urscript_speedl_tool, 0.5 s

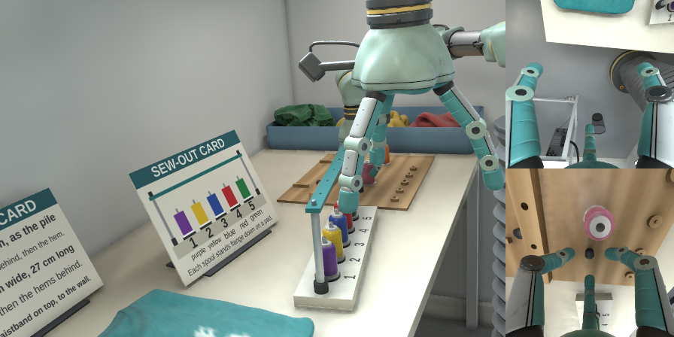R 225 450 1328, 0 100 0, 64 0 -76, 52, tips 0 -34 147, 30 17 146, -30 17 147. L 135 185 525, 0 100 0, -13 0 99, 142, tips 0 82 147, 71 -41 147, -71 -41 147. Camera 506, -3 29 96, 99 11 0

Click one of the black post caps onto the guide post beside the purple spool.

speedl(in_tool([-0.001, 0.004, 0.009, 0.00, 0.00, 0.00]), a=5) # right
rq_move(171) # right
set_thumb([0.000, 0.011, 0.000]) # right
set_index([-0.007, -0.004, 0.002]) # right
set_middle([0.008, -0.004, 0.000]) # right
speedl(in_tool([0.000, 0.000, 0.000, 0.00, 0.00, 0.00]), a=5) # left
rq_move(0) # left
set_thumb([0.000, 0.000, 0.000]) # left
set_index([0.000, 0.000, 0.000]) # left
set_middle([0.000, 0.000, 0.000]) # left
